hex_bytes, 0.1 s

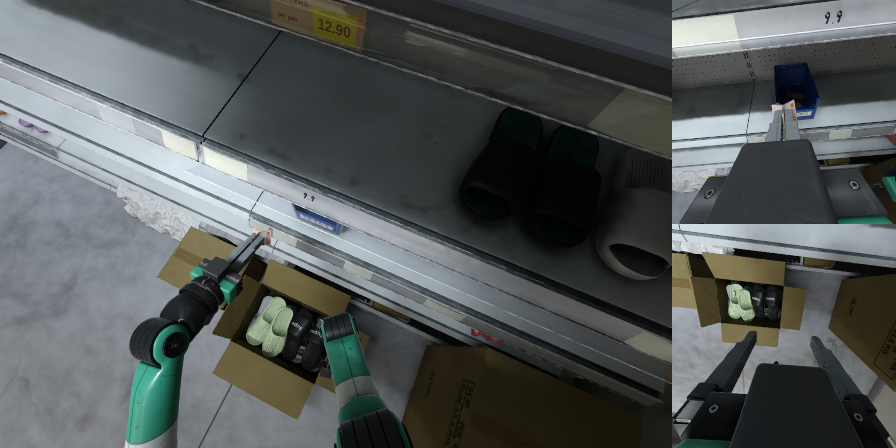R 5 870 21, 0 100 1, 91 0 -41, 80. L -166 596 195, 38 47 79, 90 0 -43, 3. Base. Camera 1745, 0 93 36, 100 0 0

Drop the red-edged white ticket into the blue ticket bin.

80280387F8008008000007907FF83C800800800F4B800800800
